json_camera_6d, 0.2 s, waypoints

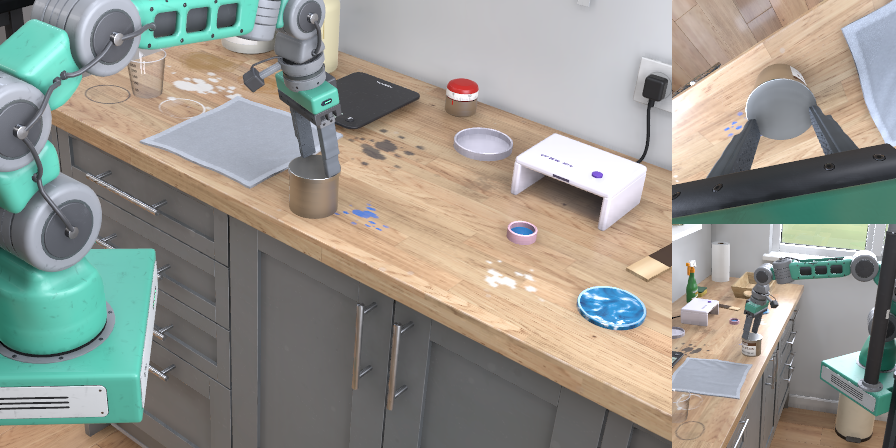R -27 -106 1665, 14 78 61, -54 -46 70, 64. Camera 1775, 4 -85 -52
{"arm": {"position": [-0.027, -0.106, 1.665], "rotation": [-0.827, 0.432, -0.360, -0.544, -0.456, 0.704], "gripper": 0.064}}

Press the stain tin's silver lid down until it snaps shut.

{"arm": {"position": [-0.028, -0.087, 1.676], "rotation": [-0.827, 0.426, -0.367, -0.546, -0.452, 0.705], "gripper": 0.064}}
